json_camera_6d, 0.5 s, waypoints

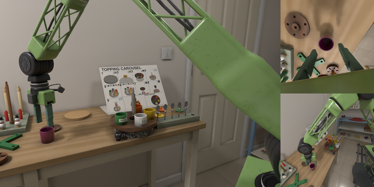R -390 120 764, 0 97 23, 86 12 -50, 66. Base. Camera 376, 0 -97 -23
{"arm": {"position": [-0.390, 0.120, 0.764], "rotation": [0.515, -0.201, 0.833, 0.857, 0.117, -0.502], "gripper": 0.066}, "base": [0.000, 0.000, 0.000]}

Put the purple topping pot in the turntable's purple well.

{"arm": {"position": [-0.390, 0.133, 0.767], "rotation": [0.515, -0.198, 0.834, 0.857, 0.121, -0.501], "gripper": 0.066}, "base": [0.000, 0.000, 0.000]}
